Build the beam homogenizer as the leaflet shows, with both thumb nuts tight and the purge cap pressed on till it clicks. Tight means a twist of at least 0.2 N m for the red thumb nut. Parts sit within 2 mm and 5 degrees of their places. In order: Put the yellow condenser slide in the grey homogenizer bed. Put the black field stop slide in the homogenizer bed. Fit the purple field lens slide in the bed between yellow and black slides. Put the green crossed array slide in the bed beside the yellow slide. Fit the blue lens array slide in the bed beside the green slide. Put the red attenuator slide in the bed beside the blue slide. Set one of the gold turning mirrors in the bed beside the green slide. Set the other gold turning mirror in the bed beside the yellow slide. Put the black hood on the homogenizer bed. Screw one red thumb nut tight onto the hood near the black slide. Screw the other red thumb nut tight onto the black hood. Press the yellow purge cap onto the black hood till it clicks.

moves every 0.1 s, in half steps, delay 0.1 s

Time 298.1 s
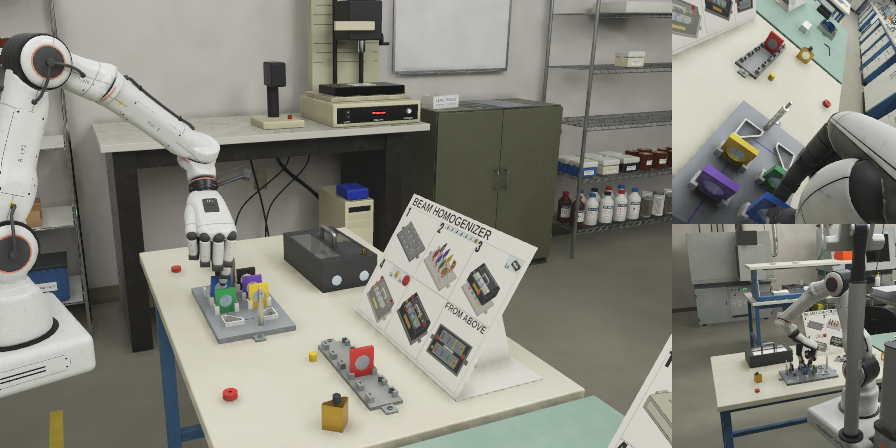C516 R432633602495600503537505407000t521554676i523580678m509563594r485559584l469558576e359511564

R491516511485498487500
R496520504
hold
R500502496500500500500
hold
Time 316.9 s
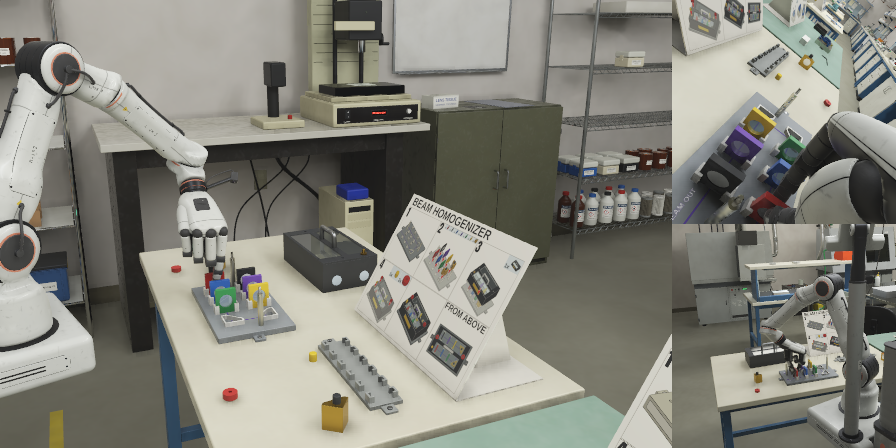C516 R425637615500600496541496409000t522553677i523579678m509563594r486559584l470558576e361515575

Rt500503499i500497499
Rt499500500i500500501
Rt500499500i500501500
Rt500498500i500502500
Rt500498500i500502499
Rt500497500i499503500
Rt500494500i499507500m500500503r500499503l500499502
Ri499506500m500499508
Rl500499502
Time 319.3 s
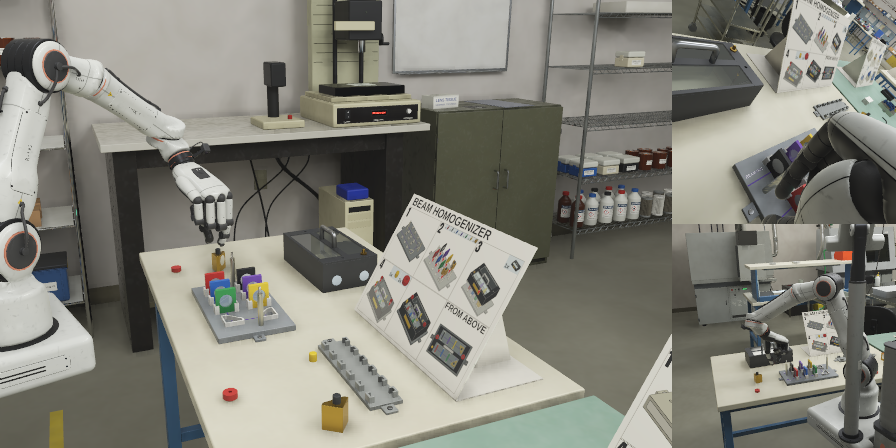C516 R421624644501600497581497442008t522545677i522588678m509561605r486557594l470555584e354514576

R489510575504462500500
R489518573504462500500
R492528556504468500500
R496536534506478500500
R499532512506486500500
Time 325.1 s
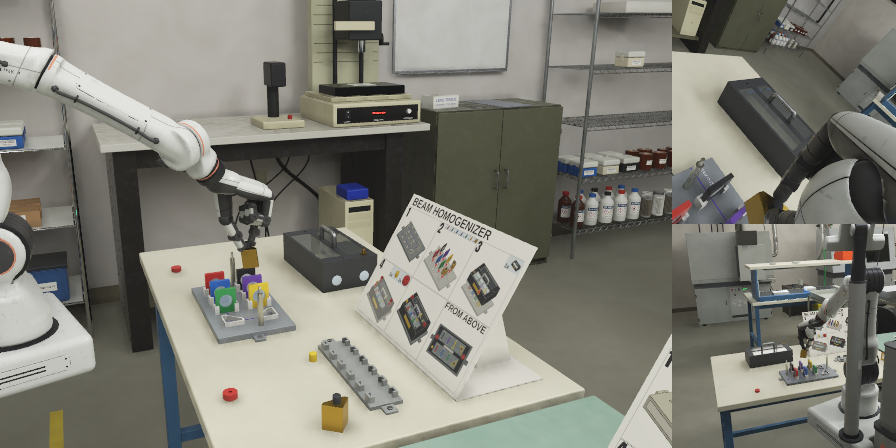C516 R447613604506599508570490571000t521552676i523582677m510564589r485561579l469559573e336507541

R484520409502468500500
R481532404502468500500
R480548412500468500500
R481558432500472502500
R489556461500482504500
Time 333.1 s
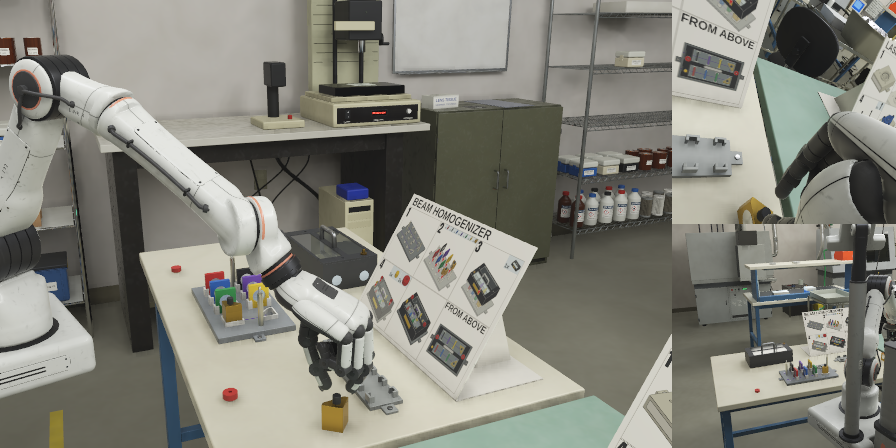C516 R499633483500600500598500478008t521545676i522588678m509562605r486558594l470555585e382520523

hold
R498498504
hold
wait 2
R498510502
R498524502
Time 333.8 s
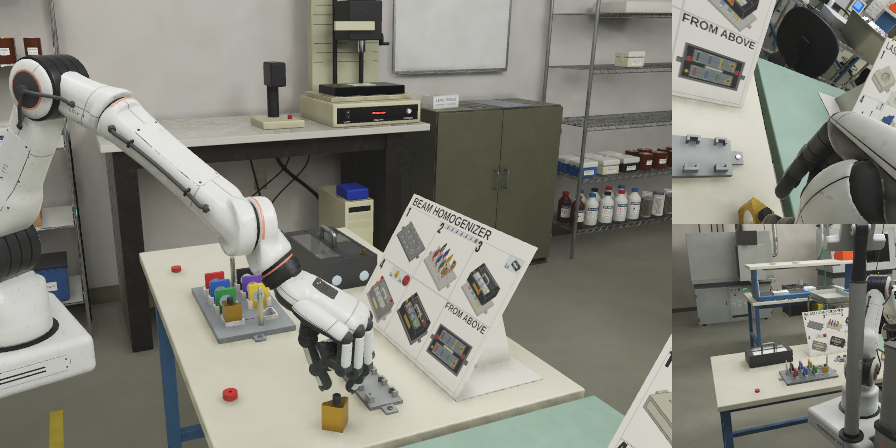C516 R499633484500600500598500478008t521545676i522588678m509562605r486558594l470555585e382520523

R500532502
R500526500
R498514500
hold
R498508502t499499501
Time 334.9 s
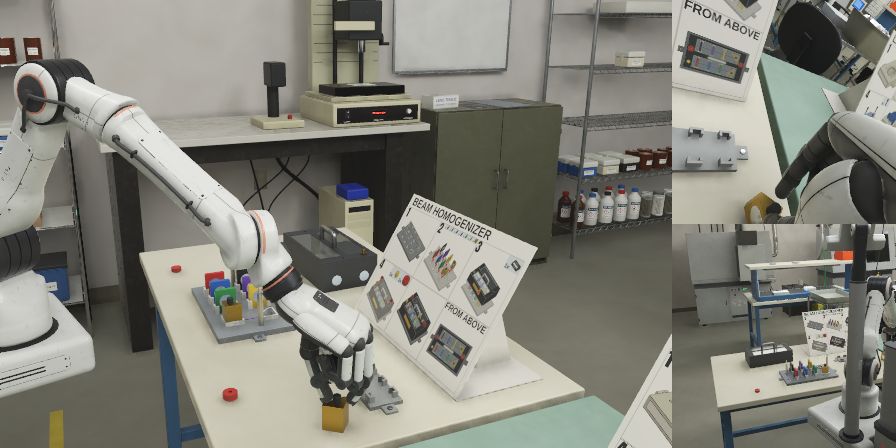C516 R499638484500600500598500478007t521546676i522588678m509562605r486558594l470555585e385521522

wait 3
Rt500495501
Rt500495502
Rt500494502
Rt500502501i500496500
Rt500499500
hold
Ri500496500
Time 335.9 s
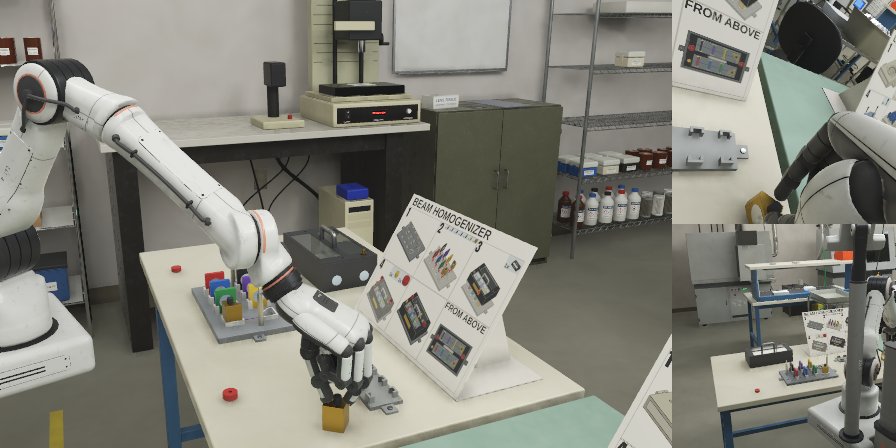C516 R499638484500600500598500478003t521548676i522585678m509562605r486558594l470555585e385522522

hold
Rt500497501i500496500
Ri500496500
Ri500499500
Rt501501500i501496499m500500499r500500499l501500499
Rt501506499i501492497m500500495r500500496l501501496
Rt502508498i502490496
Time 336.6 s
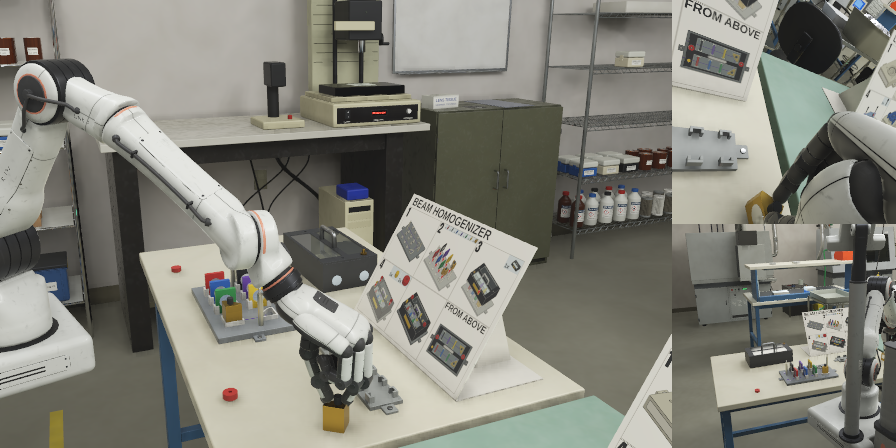C516 R499638484500600500598500478002t521548676i523581678m509562605r486558593l470555584e385522522

Rt501508498m500500495r500500496l501501496
Rt501509498i502490497m500500496r500500496l501501497
Rm500500496r500500496l501501497
Rm500500496r500501496l500501497
Rm500500496r500501496l500500497
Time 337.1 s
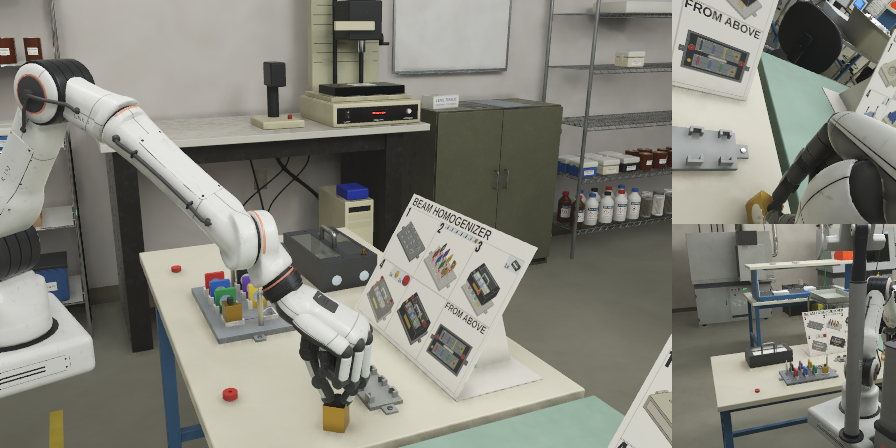C516 R499639484500600500598500478000t521550675i523580678m509562597r486558587l470557578e385522522

Rm500500496r499501496l500501497
R495508508500498500500m500500496r499501496l500501497
R493488514m500500496r499501496l500501497
R488464531502494500500
R480438557502488500500t501507498i501492497m500501497r500502498l500501498
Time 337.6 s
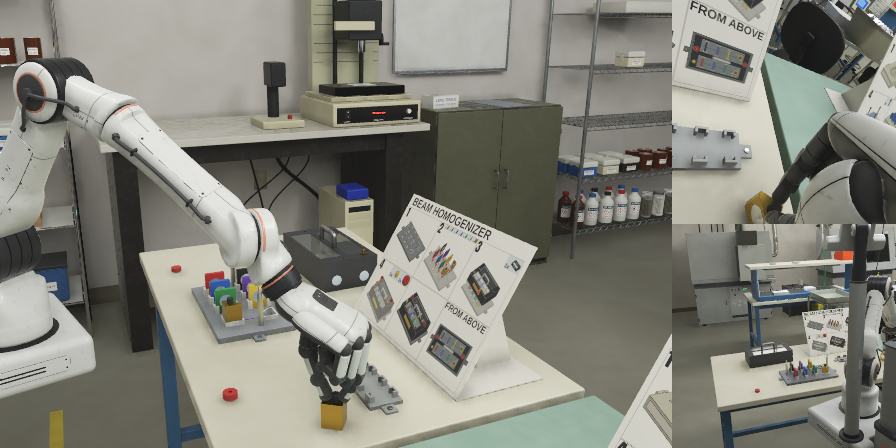C516 R498637486499600501598501479000t521549676i523579678m509563591r486559581l469559573e384521523

R470432578502486500500t501508498l500501499
R466438586502484502500t501509498i501491497m500501499r500502499
R464446590504482502500i501490497
R465450592506480504500
R463452596506480504500
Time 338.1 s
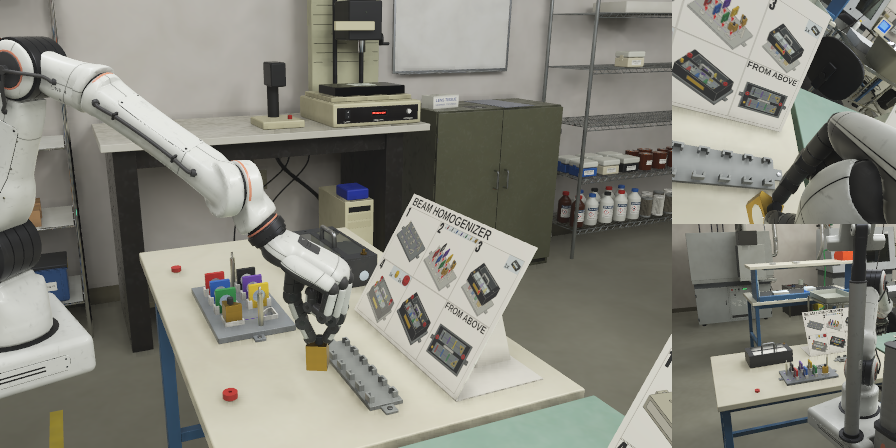C516 R490621507499600502600501494001t521550676i523579678m509564589r486561579l469560572e370513532

R463456598506480504500
R463458600506480504500
R463462598504480506500
R463466600504480506500
R463470600506480504500
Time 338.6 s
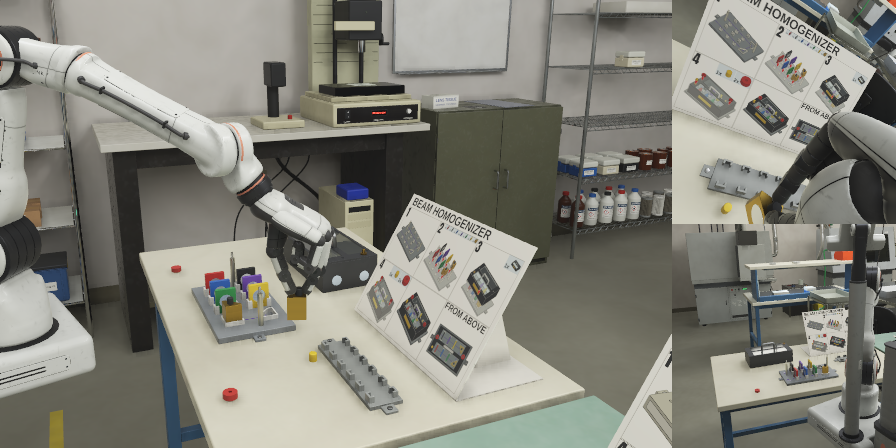C516 R481611534495600503599504512001t521550676i523579678m509564589r486561579l469560572e357508539

R463472602506480504500
R461476603506480506500
R463482604506480506500
R462488606504480504500
R463498602504480504500
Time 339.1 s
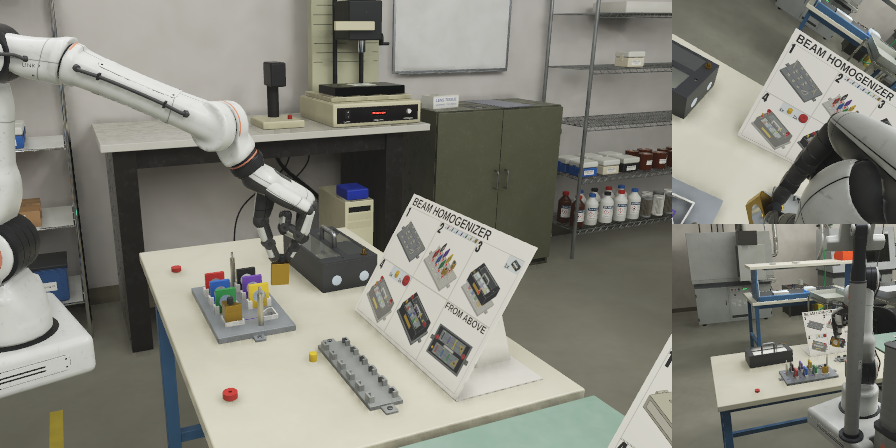C516 R471605562491599505595507531001t521550676i523579678m509564589r486561579l469560572e349507542

R463510598506480506500
R470526582506484504500
R480542555504490502500
R488564527504494502500
R495582510
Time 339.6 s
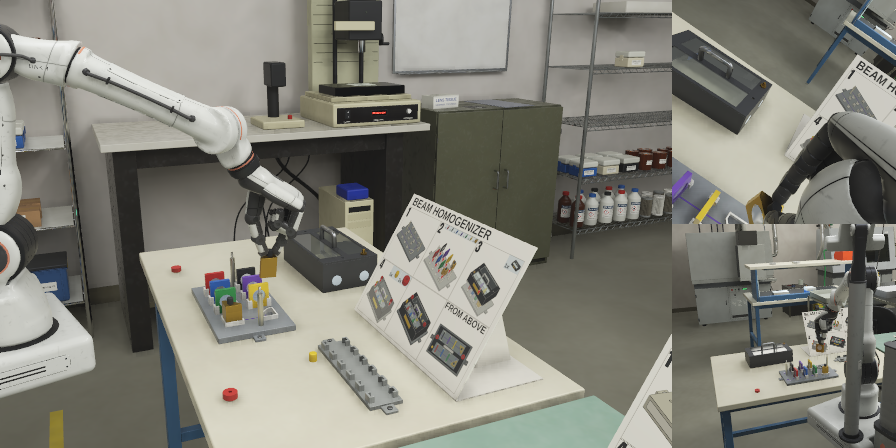C516 R463610582488599505590509543001t521550676i523579678m509564589r486561579l469560572e349507544

R500582500502500500500
R500566498
R498540498
R498516498
hold
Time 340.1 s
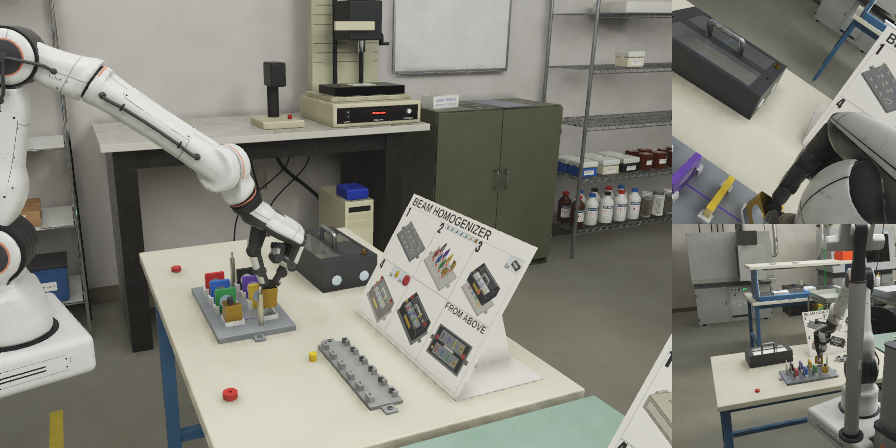C516 R463629584486599505589510545001t521550676i523579678m509564589r486561579l469560572e357508546

hold
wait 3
R500498498
hold
R500498498
hold
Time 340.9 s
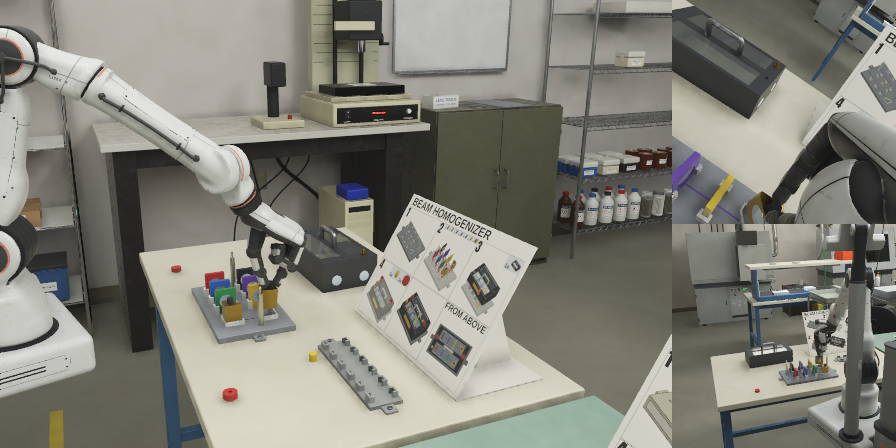C516 R463629583487599506589509544001t521550676i523579678m509564589r486561579l469560572e357508546

hold
R498502498502502504500
R496506496501504508500
R496508496501502508500t501510497i502491497
R498506498
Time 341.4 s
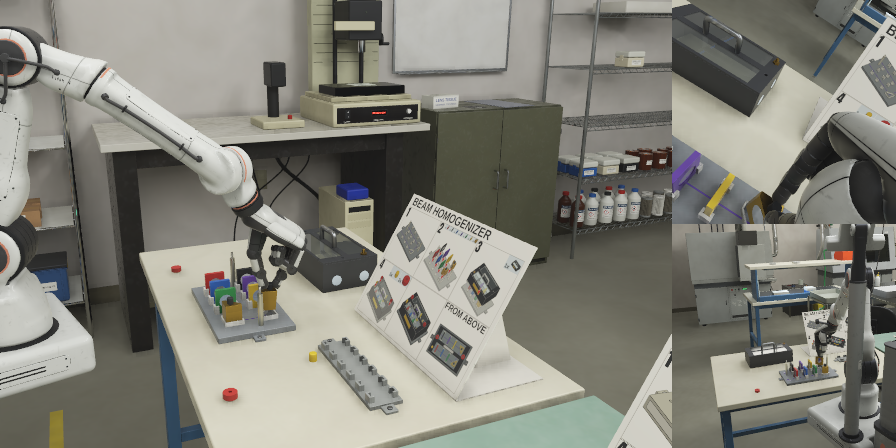C516 R462629583484598507589512543001t521550676i523579678m509564589r486561579l469560572e359509546

R500504500
R500502500
R502502498
R504500496
R502500498500500498500
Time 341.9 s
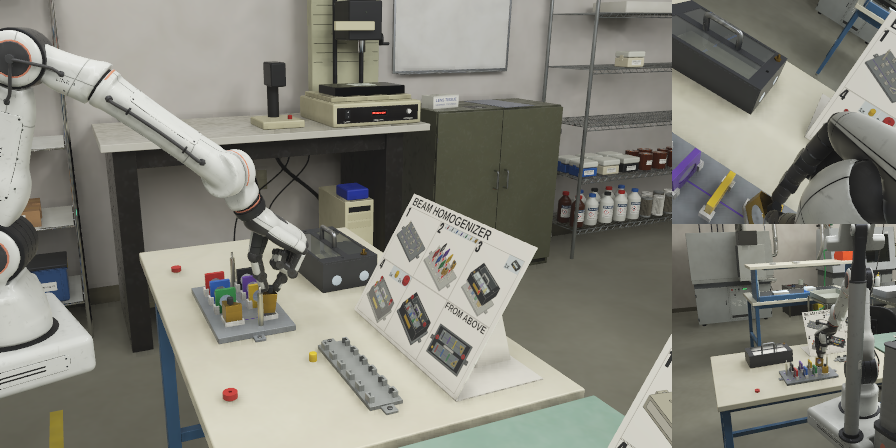C516 R463631583482598507589513543000t521550676i524580678m509564589r486561579l469560572e361509546

R498502500498500496500
R492502501496502494500
R490500503497502490500
R488502503497500488500
R488502503497498490500
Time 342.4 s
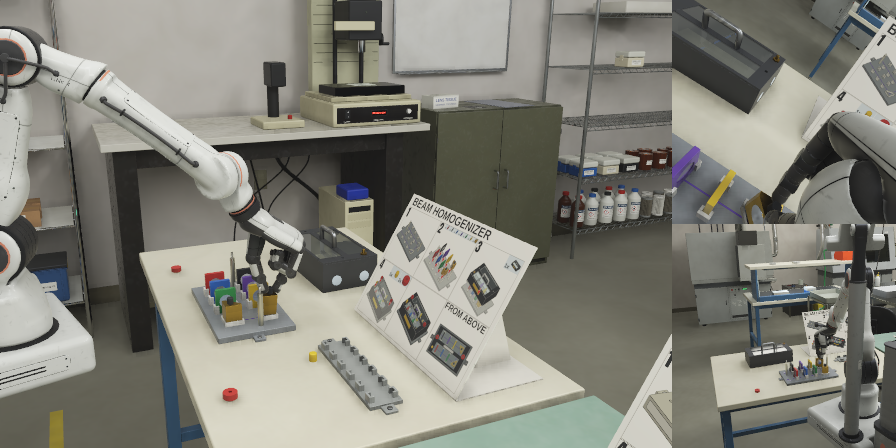C516 R462632583487599505590510542000t521550676i524580678m509564589r486561579l469560572e358509546

R492500501496500494500
R496498500498500498500
hold
hold
R494504502498502494500
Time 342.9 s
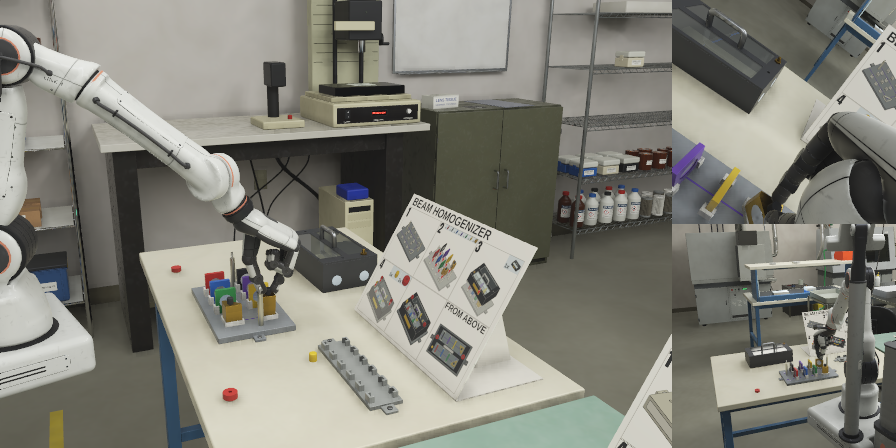C516 R461633583492600503590506543000t521550676i524580678m509564589r486561579l469560572e355508546

R490508503497504488500
R490508503497502490500
hold
R498510502
hold
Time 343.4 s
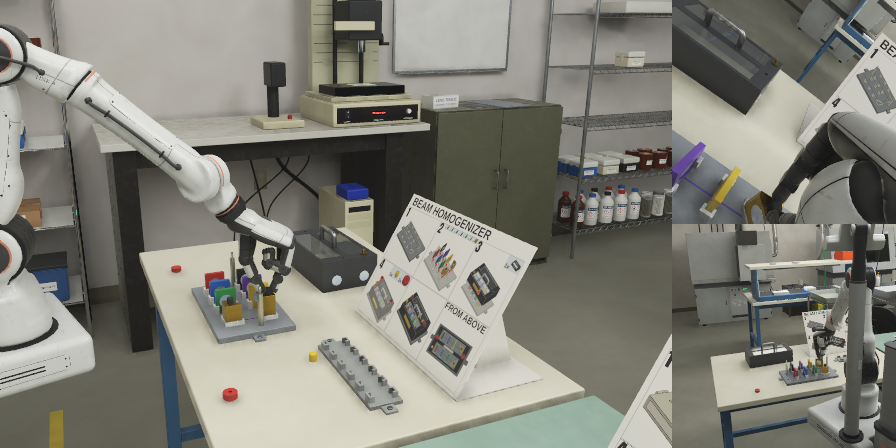C516 R460632583499600501591501541000t520551675i523580678m509564589r486561579l469560572e352507545

R496512502500502498500
R492516501498506496500
R490520505497506492500
R490520505498504494500t502507498i501488496
hold
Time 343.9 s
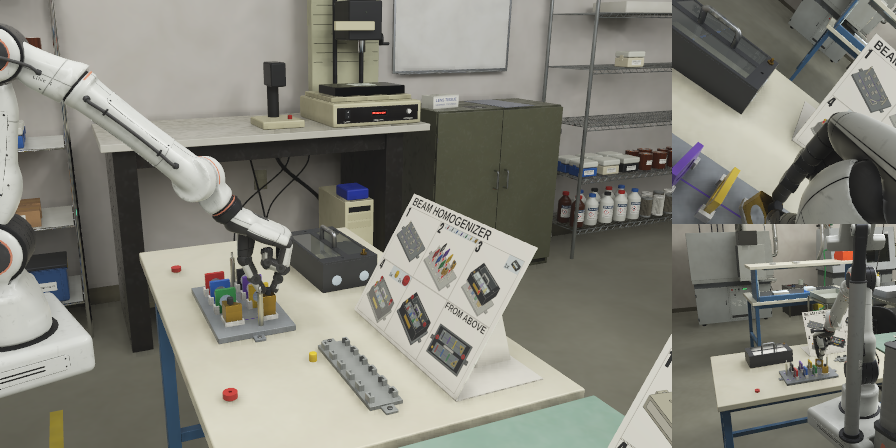C516 R460633583502600499593498538000t519552675i523581679m509564589r486561579l469560572e351507545

hold
R492524505498502498500
R491524507498504498500
R489524509
R491526507500500500500
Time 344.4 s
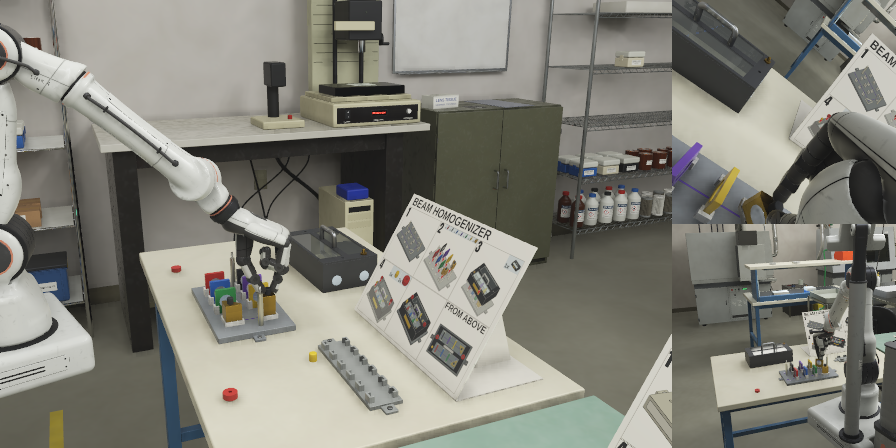C516 R460633584504600498593497535000t519551675i523581678m509564589r486561579l469560572e350507545

hold
hold
R492516503
R492506503
R494496504
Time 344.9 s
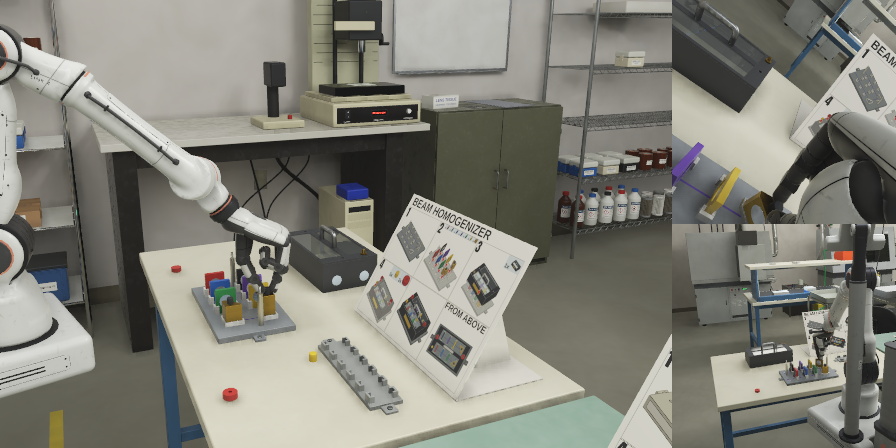C516 R460633584503600498593498536000t519551675i523581678m509564589r486561579l469560572e349507545

R496488502
R498488502
R498492500
hold
hold
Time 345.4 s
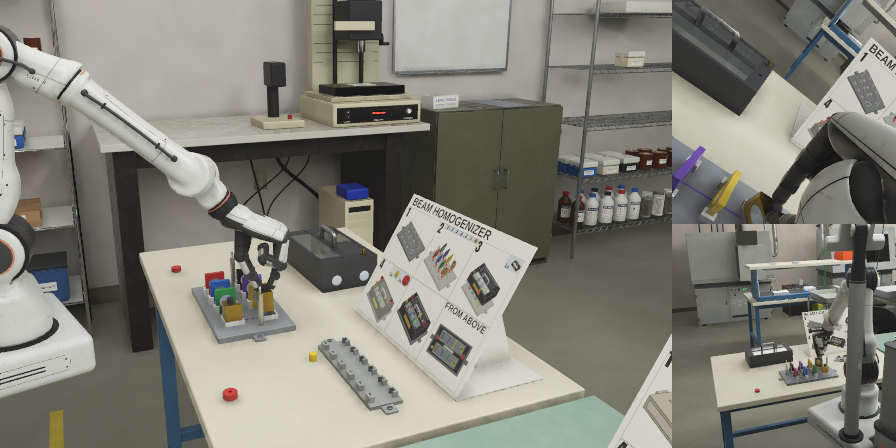C516 R459631584504600498593497536001t520550675i523579678m509564589r486561579l469560572e347507545

R508498497501500508500
R516498495503502516500t501510498i502491497
R520498495503502518500
R516498495501502516500
R510498495501502510500
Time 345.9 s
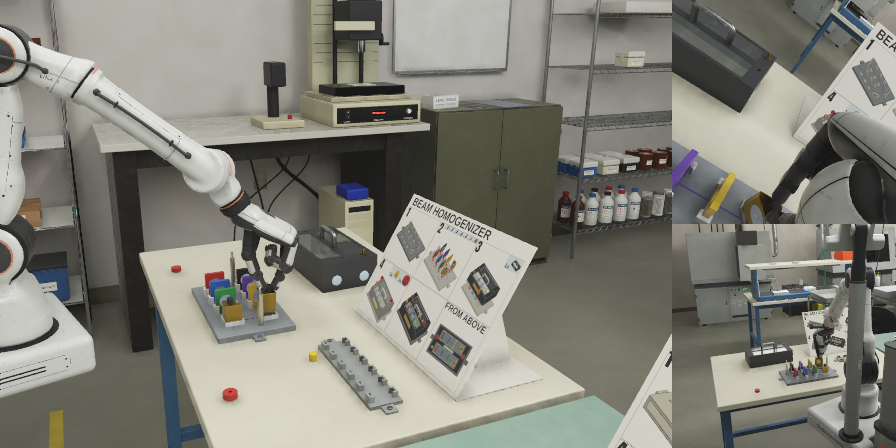C516 R462631584493600500594507535000t520550676i523580678m509564589r486561579l469560572e353507546

hold
hold
hold
R498502500502498502500
R498504498504498504500
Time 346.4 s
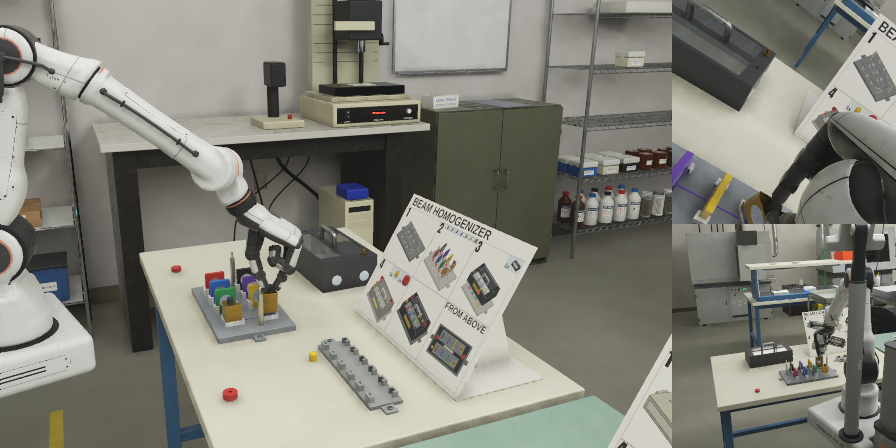C516 R462631583489599500593510534000t520550676i524580678m509564589r486561579l469560572e355508546

R500504498
R500502498
R502502498
R502502496
hold
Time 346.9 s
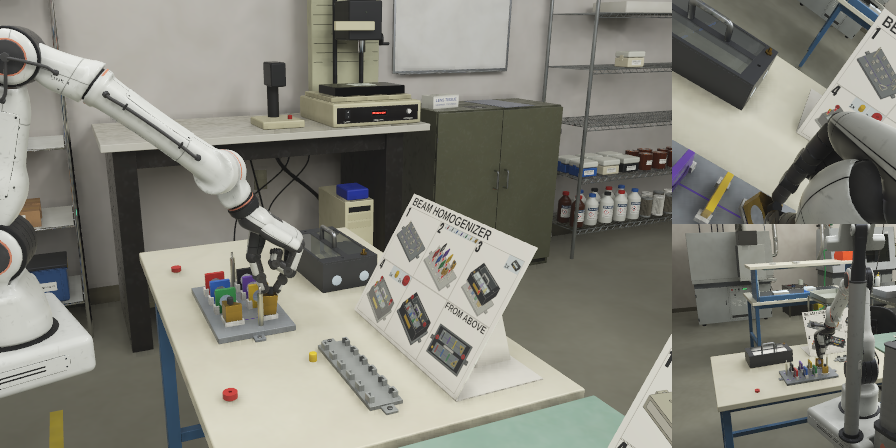C516 R463632583488599502593511535000t520550676i524580678m509564589r486561579l469560572e357508546

R498502500498500498500
R496502502496500494500
R492502501497500490500
R490502503497500488500
R488502503495500490500
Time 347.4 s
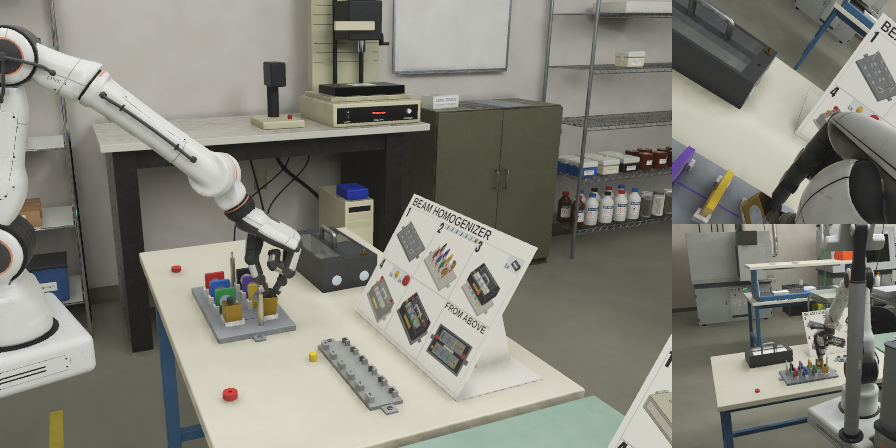C516 R462633583493600499594507535000t520550676i524580678m509564589r486561579l469560572e356508546

R492500503496498494500
hold
hold
hold
R500504498
R500510498
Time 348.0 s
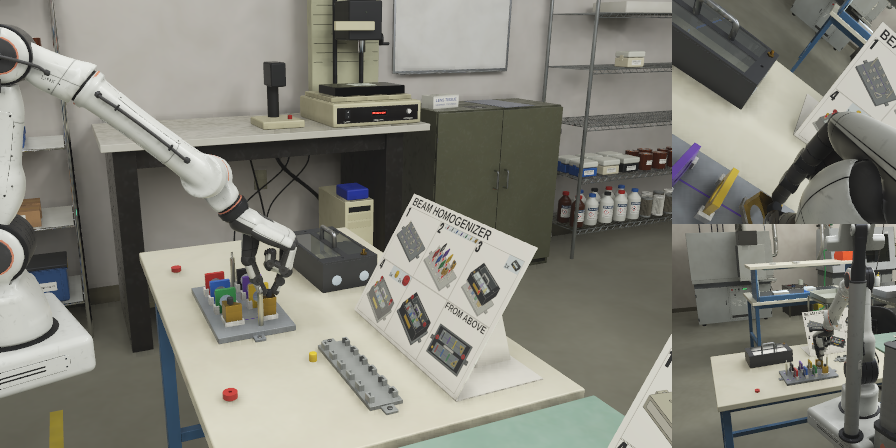C516 R461634584497600497593504536000t520550676i524580678m509564589r486561579l469560572e353508546

hold
R498502500t500509497
hold
hold
R500498500
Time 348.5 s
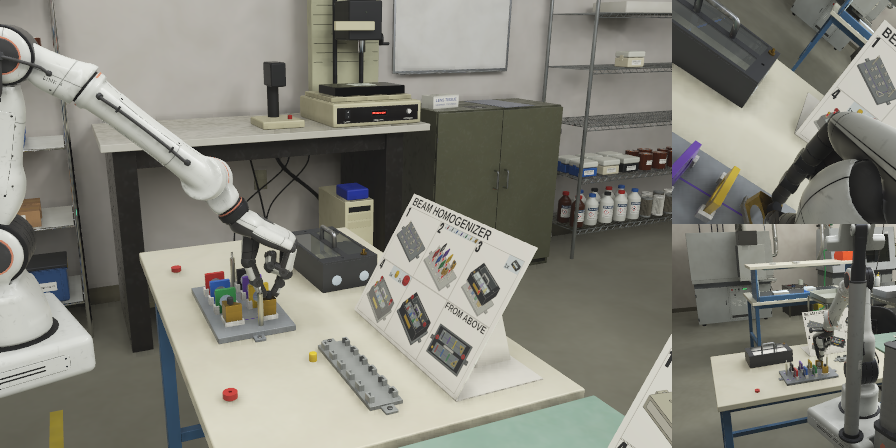C516 R461635583497600497593504536000t520550676i524580678m509564589r486561579l469560572e354508547

hold
Rt500510497
hold
R498500498t500509498i501493498
Rt500504499i500497499
Rt500499500i500501500
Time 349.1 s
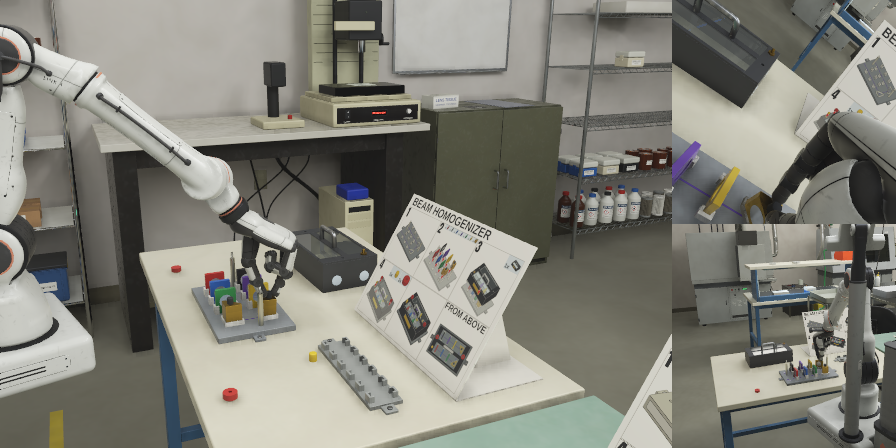C516 R461635584497600497593504536000t520550676i524580678m509564589r486561579l469560572e354508547

Rt500498500
R500500500t500498500i500502500
Rt500498500i500502500
Rt500497500i499504500
hold
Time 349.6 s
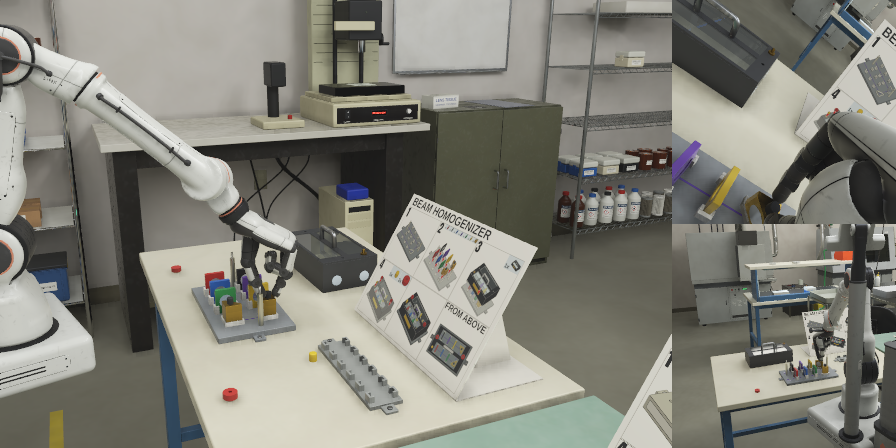C516 R461635583497600497593504536004t520547676i523582678m509564589r486561579l469560572e354508547

Ri500502500
Rt501500500i500503500m500499506r501498505l500498504
Ri499503500
R498488500m499498511r500497510l501497508
R498472500m499500506l501499504
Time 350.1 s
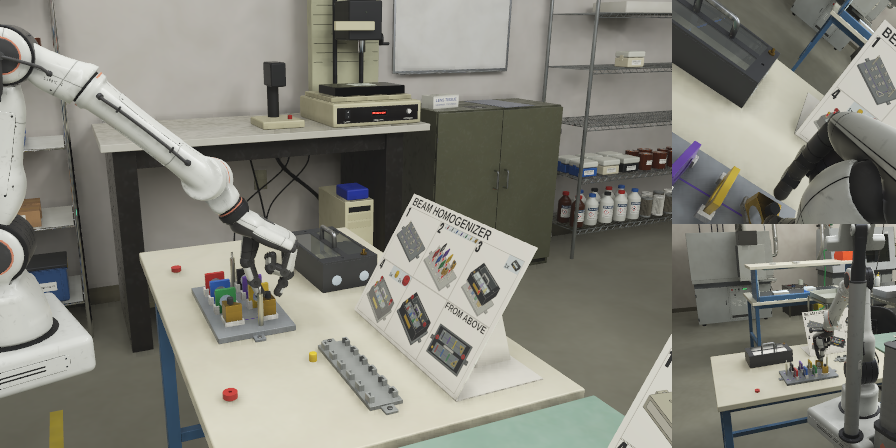C516 R461635583497600497593504536008t520545676i523587678m510563594r487559583l469558575e354508547

R498454498m499501506r499500505
R498442498m500500503r500500503l500500502
R500444500t501500501m500500503r500500503
R500458500m500500503l500500502
R498478500m500500503r500499502l501500502
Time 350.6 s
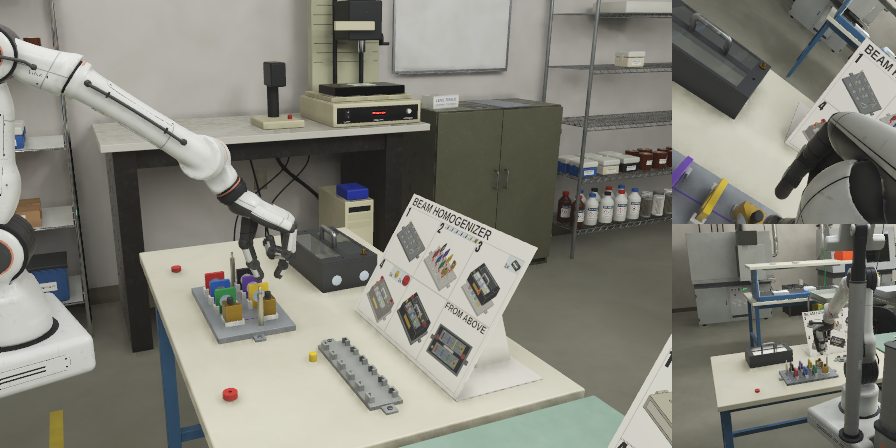C516 R461624583497600498593504535008t521545676i522588678m509562602r486558591l469557580e347507545

Rl501500502
R500498500m500500502
Rl500499502
hold
Rt500496501i500506502m500500504
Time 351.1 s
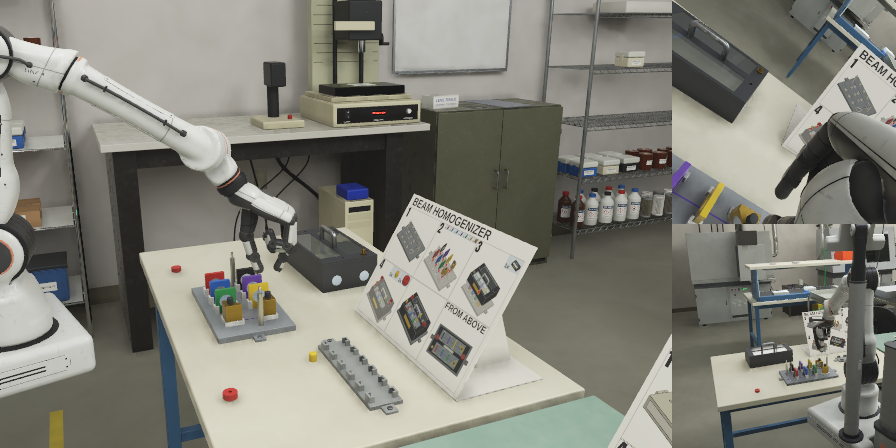C516 R461620584497600497593504536008t521545677i522588678m509562605r486557594l470556583e346507544

Rt499480503i501523504m499503524
Rt500460503i504541503m497529556
Rt501453499i507542499m498569565
Rt501459495i508534496m501581545
Rt500475495i508522495
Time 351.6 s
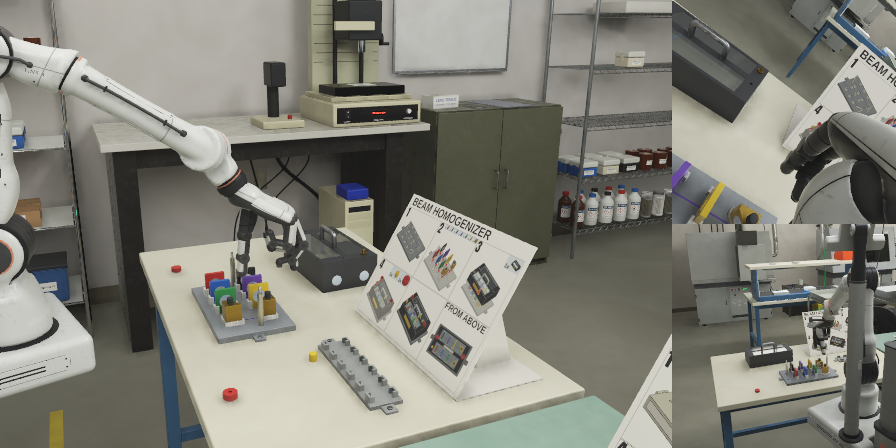C516 R461620584497600497593504536095t522502679i527632681m506606672r486557594l469555584e346507544

Rm502527501
hold
hold
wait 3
R502480506t500511502i500497500m500494500
R507462519t500517502i500491500m500489500
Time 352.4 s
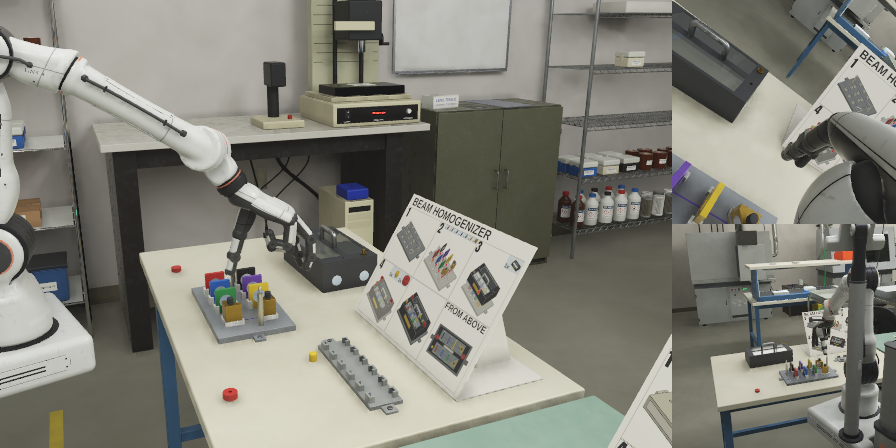C516 R461620584497600497593504536136t521484675i533645678m508649678r486557594l469555584e346507544

R517458547t500516501i500492499m500488500
R526466578502498500500t500511500m501488500
R535476597t500510500i501495499m501488500
R537482601500498498500t500513500i501489500m500488500
R539488605502496496500t500512500i500488500m500488500
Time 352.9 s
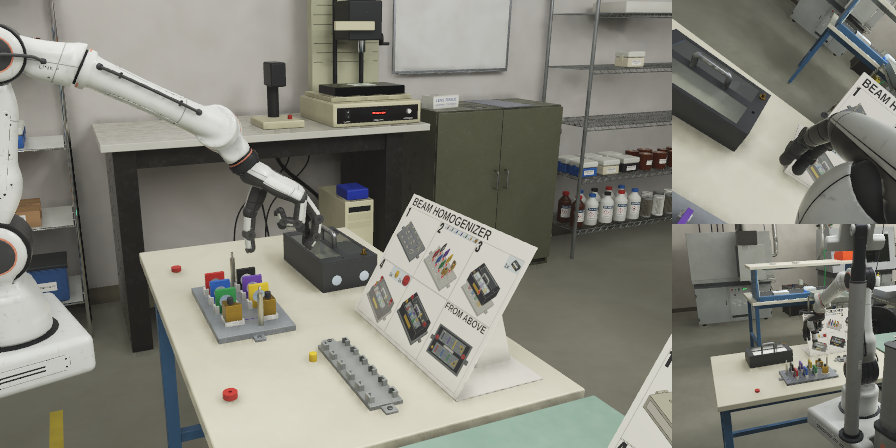C516 R467611599497600498593504536107t521505677i533634678m509632678r486557594l469555584e352507547

R537490603t500510500i500489500m500488500
R537492601t500509500i500488500m500488500
R537494603504496496500t500509500i500488500m500488500
R537498603t500508500i500488500m500488500
R537500603504496496500t500508500i500488500m500488500
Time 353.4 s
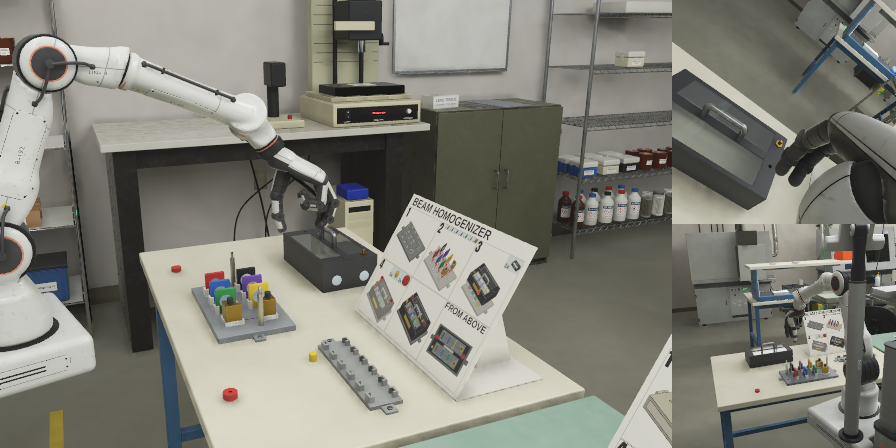C516 R478609627498600498592503539071t521521677i534614678m509613678r486557594l469555584e367513559

R537504601t500509500i500488500m500488500
R537508603504498496500t500509500i500488500m500495500
R535516597504496496500t500509500i500495500m500495500
R532522585t500504500i500496500m500497500
R522530558t500500499m500499500
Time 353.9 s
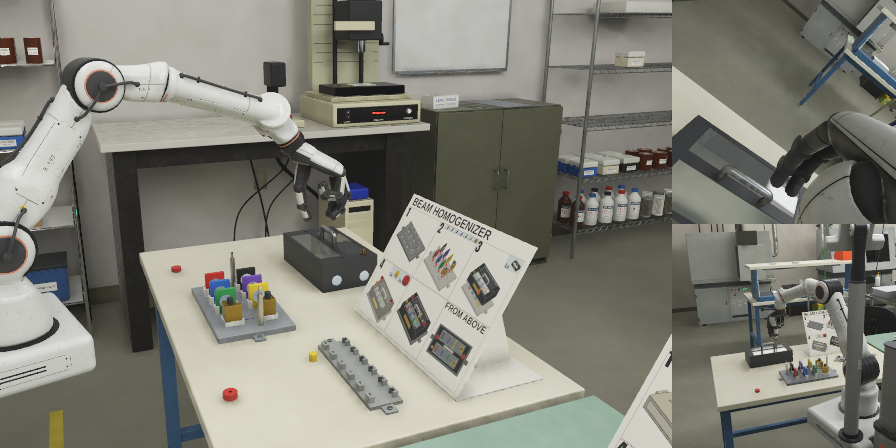C516 R489611656499600499591502542042t521534677i534597678m509599678r486557594l469555584e382524576

R512532529t500504499i500496499m500497499r500501499l501500499
R505520508t500501500i500499500m500499500r500501500l501500500
hold
Rl500500501
hold
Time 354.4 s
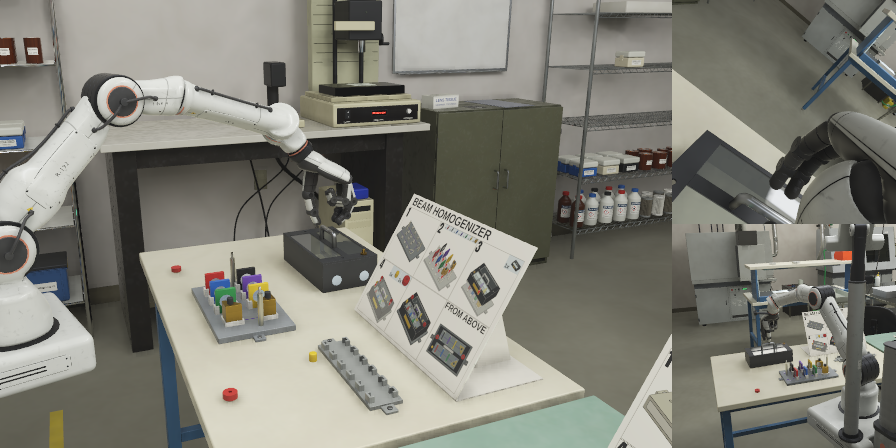C516 R492618665499600499591501542036t521538676i534595678m509596678r486557593l470556584e387531582

hold
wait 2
R498498496
hold
hold
R500498498
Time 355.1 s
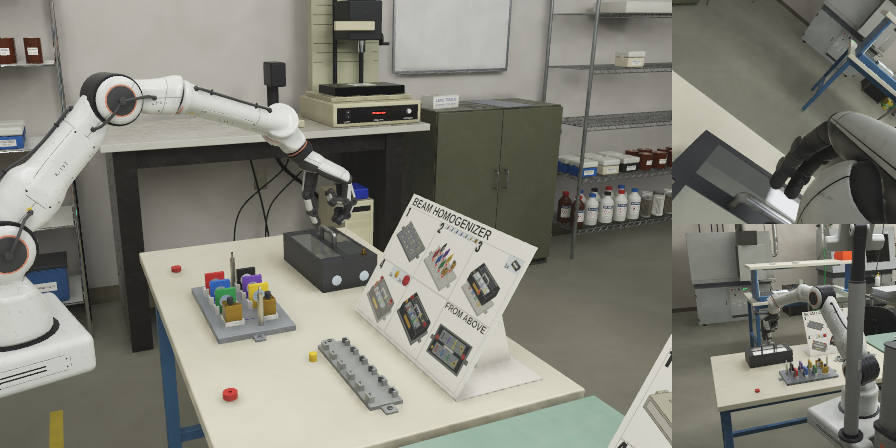C516 R492618665500600500591500542037t521537677i534595678m509596678r486558594l470556585e386530581

hold
R500508498
R500524498
R500534496
R502534496
R500524498500500498500
R498512498
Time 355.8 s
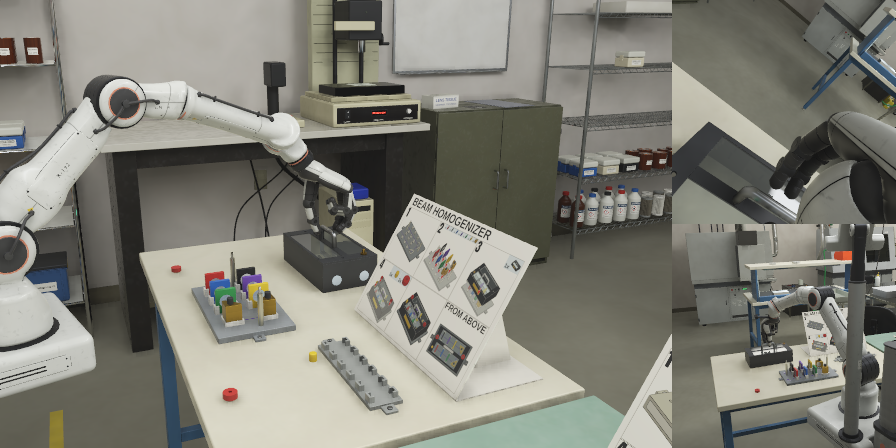C516 R493624664500600500591500542037t521537677i534595678m509596678r486558594l470556585e388532582

hold
R500496498
hold
Rt500506500i500495500m500495500
hold
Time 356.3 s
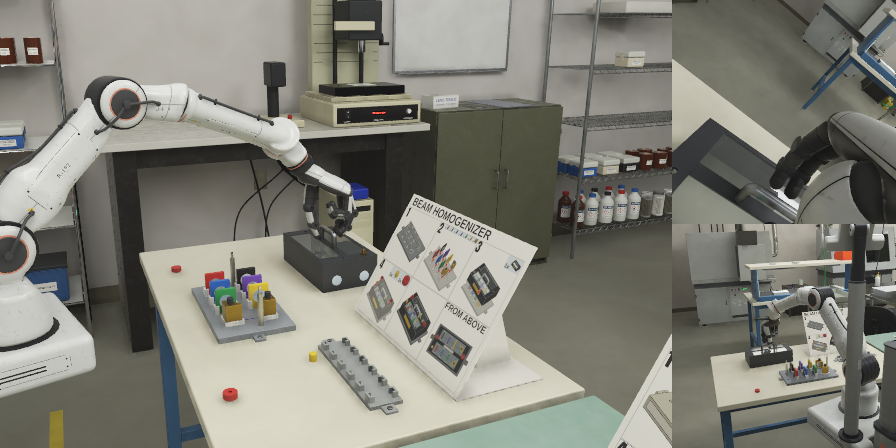C516 R493626664500600500591500542037t521537677i534595678m509596678r486558594l470556585e388532582

Ri500494500m500495500
Rt500505500i500494500m500495500
Rt500504500i500494500m500495500
Rt500505500i500494500m500495500
Rt500505500i500494500m500495500
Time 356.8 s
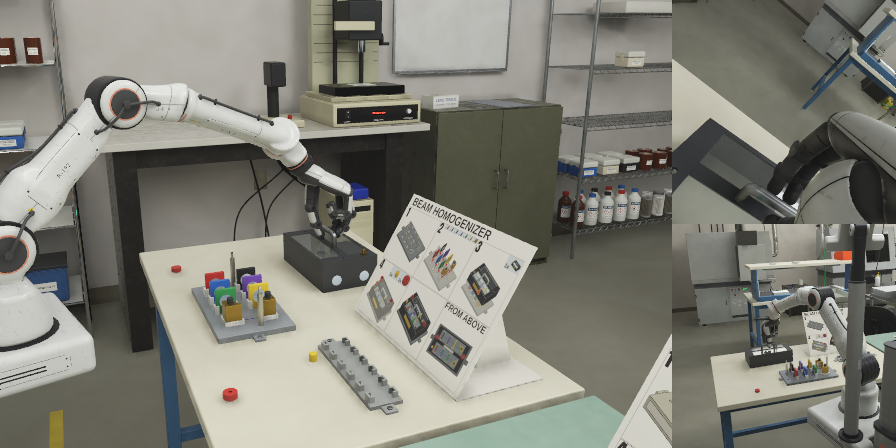C516 R493626664500600500591500542019t522546677i534585678m509587678r486558594l470556585e388532582

Rt500505500i500494500m500495500
Rt500505500i500494500m500495500
Rt500505500i500494500m500495500
Rt500500499m500495500
Rt500500499i499499499m500495500
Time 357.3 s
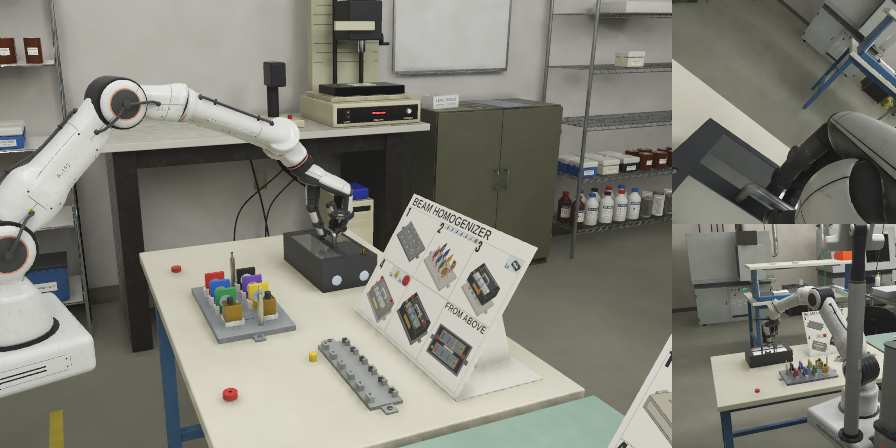C516 R493626664500600500591500542007t522551677i534578679m509580678r486558594l470556585e388532582

Rt500503499i499496498m500499499
Rt501512498i498493498m500497498r500500498l500500498
Rt501520494i498489497m499494496r500500496l501500496
Rt502525492i497486496m499490495l501501496
R498484498i497486495r499500496l501501496
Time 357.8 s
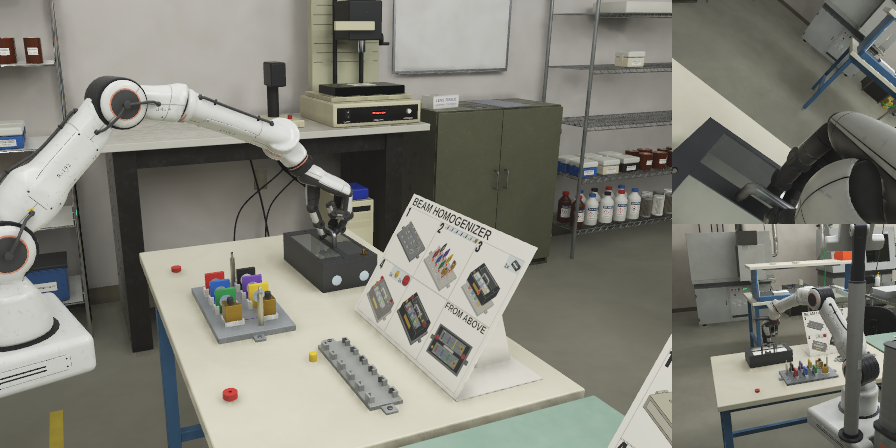C516 R493626664500600500591500542003t522553677i534577679m509578678r486557591l470556582e388532582

R500464498r499500496l501501496
R498454496500504500500m499490495r500500496
R497460488496514500500r500501496l500501497
R496466476494524500500t503522492r500501496l500501497
R501466464494532502500
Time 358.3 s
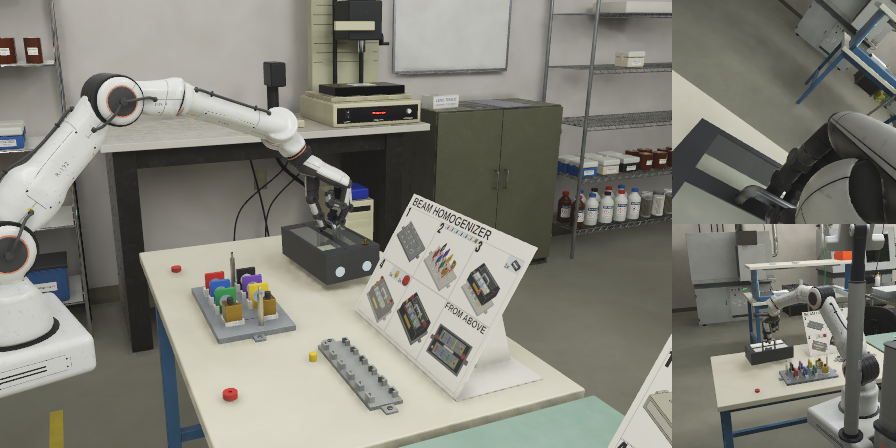C516 R492620663500600499593500538002t520554677i534576679m509578678r486557586l470557577e386531582

R503462452494536502500r500501496l500501497
R504462448494538502500
R502460446496538504500
R502460446496538504500t504522492r499502498l500501499
R502460446498538502500
